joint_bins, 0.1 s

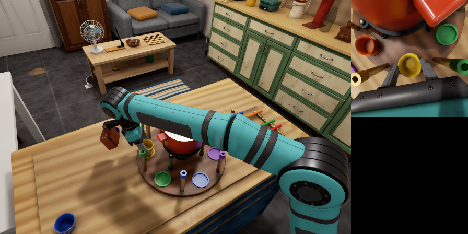R joints -25 17 83 -11 96 -34, 717 264 81, -17 -29 -94, -86 50 0, 55. Camera 223 486 726, 59 -43 -68, -57 -82 3

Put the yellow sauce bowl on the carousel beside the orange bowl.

128 128 128 128 128 128 105
